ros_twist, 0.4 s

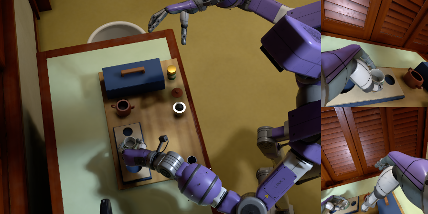R 560 -129 1129, 31 70 -64, 95 -20 23, 96, tips 15 -12 123, 21 106 124, 4 106 125, -13 107 122. L 674 152 858, 27 -74 -62, -94 -35 0, 27, tips 15 -17 124, 15 -74 126, 6 -44 63, -10 -42 56. Base. Camera 482 869 2438, 5 -48 -87, -100 -8 -2

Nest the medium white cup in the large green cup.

right_twist: {linear: {x: 0.000, y: 0.000, z: 0.000}, angular: {x: 0.00, y: 0.00, z: 0.00}}
right_gripper: {position: 0.096}
right_thumb: {thumb_x: 0.000, thumb_y: 0.000, thumb_z: 0.000}
right_index: {index_x: 0.000, index_y: 0.000, index_z: 0.000}
right_middle: {middle_x: 0.000, middle_y: 0.000, middle_z: 0.000}
right_ring: {ring_x: 0.000, ring_y: 0.000, ring_z: 0.000}
left_twist: {linear: {x: 0.005, y: -0.041, z: 0.052}, angular: {x: 0.02, y: 0.01, z: 0.14}}
left_gripper: {position: 0.034}
left_thumb: {thumb_x: 0.000, thumb_y: 0.010, thumb_z: 0.000}
left_index: {index_x: 0.000, index_y: -0.015, index_z: 0.000}
left_middle: {middle_x: 0.000, middle_y: 0.002, middle_z: 0.017}
left_ring: {ring_x: 0.000, ring_y: 0.004, ring_z: 0.015}
cmd_vel: {linear: {x: 0.000, y: 0.000}, angular: {z: 0.000}}
